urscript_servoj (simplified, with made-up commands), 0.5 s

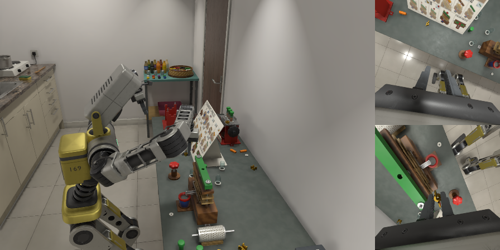R joints 125 28 -107 98 -60 86 1, 416 -89 247, 0 1 -100, -90 44 0, 17. L joints 128 72 -76 128 -63 111 -117, 295 270 332, 30 0 -95, 0 -100 0, 35. Torso joints 356. Base. Camera 54 -1115 911, 30 85 -43, 94 -33 2
right: servoj([2.1787, 0.4871, -1.8625, 1.7121, -1.0432, 1.5091, 0.0132])
right: rq_move(216)
left: servoj([2.2330, 1.2500, -1.3276, 2.2421, -1.0949, 1.9358, -2.0420])
left: rq_move(175)
set_torso([0.356])
set_base([0.000, 0.000, 0.0000])

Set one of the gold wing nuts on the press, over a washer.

right: servoj([2.2007, 0.7981, -1.8702, 1.7298, -1.1160, 1.6643, -0.4047])
right: rq_move(227)
left: servoj([2.2347, 1.2482, -1.3269, 2.2406, -1.0940, 1.9379, -2.0412])
set_base([0.000, 0.000, 0.0004])
